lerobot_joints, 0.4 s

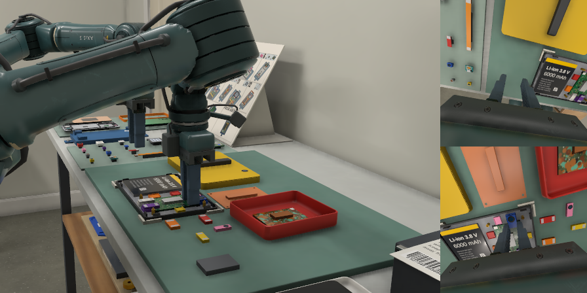R joints 109 11 -108 94 -73 75 -102, 430 11 33, 2 0 -100, 0 -100 0, 16. L joints 111 58 -101 116 -77 91 -123, 399 241 84, 0 0 -100, 0 -100 0, 32. Torso joints 243. Base. Camera 118 -780 341, 41 88 -25, 91 -42 2
{"right_j1.pos": 108.9, "right_j2.pos": 10.9, "right_j3.pos": -108.3, "right_j4.pos": 93.6, "right_j5.pos": -72.7, "right_j6.pos": 75.0, "right_j7.pos": -102.2, "right_grip.pos": 14, "left_j1.pos": 111.4, "left_j2.pos": 58.1, "left_j3.pos": -101.4, "left_j4.pos": 116.1, "left_j5.pos": -76.8, "left_j6.pos": 91.2, "left_j7.pos": -123.0, "left_grip.pos": 29, "t1.pos": 243.4, "forward.pos": 0.0, "left.pos": 0.0, "turn_left.pos": 0.0}

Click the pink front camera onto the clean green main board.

{"right_j1.pos": 108.9, "right_j2.pos": 10.9, "right_j3.pos": -108.3, "right_j4.pos": 93.5, "right_j5.pos": -72.8, "right_j6.pos": 75.0, "right_j7.pos": -102.2, "right_grip.pos": 28, "left_j1.pos": 111.4, "left_j2.pos": 58.1, "left_j3.pos": -101.4, "left_j4.pos": 116.1, "left_j5.pos": -76.8, "left_j6.pos": 91.2, "left_j7.pos": -123.0, "left_grip.pos": 29, "t1.pos": 243.7, "forward.pos": 0.1, "left.pos": 0.0, "turn_left.pos": 0.0}
